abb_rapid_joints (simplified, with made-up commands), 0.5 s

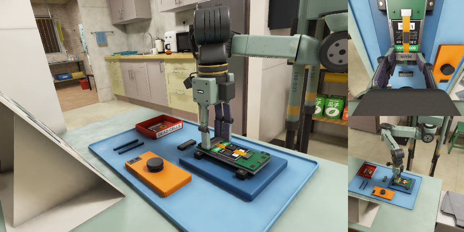R joints 78 96 -80 113 99 -97 -49, 645 -159 64, 0 0 -100, 100 -8 0, 50. Torso joints 600. Base. Camera 1028 107 290, -65 -68 -34, -70 71 -9
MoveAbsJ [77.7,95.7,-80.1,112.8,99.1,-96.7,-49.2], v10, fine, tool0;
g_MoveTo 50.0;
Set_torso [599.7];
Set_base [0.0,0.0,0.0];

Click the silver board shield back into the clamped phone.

MoveAbsJ [77.6,95.3,-82.2,112.8,98.1,-95.2,-49.3], v20, fine, tool0;
g_MoveTo 40.6;
Set_torso [597.7];
Set_base [0.1,0.0,0.0];
